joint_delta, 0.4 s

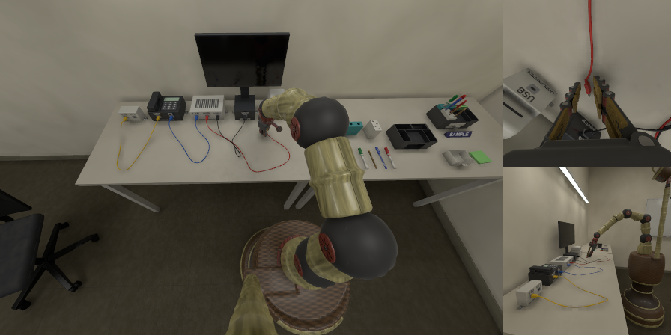R joints -10 8 56 68 -14 28 -29, 712 87 33, 36 -5 -93, -70 64 -31, 27. Torso joints 79. Base. Camera 44 191 802, 48 -2 -88, -3 -100 0

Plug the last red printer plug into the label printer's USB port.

R502508501495499493496495
